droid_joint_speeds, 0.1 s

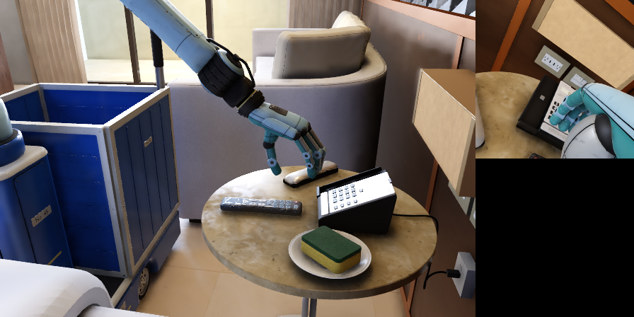R joints -93 9 62 63 -87 4 92, 208 780 640, -1 15 -99, 6 99 15, 61, tips 18 17 148, 25 95 150, 4 95 149, -15 96 145, -33 99 130. Camera 1020 824 1013, -90 -19 -40, -20 98 -2

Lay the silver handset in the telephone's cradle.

[-0.31, 0.46, -0.74, 0.37, 0.27, 0.60, 0.48, 0.47, 0.000, 0.000, 0.000, 0.000, 0.000, 0.000, 0.000, 0.000, 0.000, 0.000, 0.000, 0.000, 0.000, 0.000, 0.000]
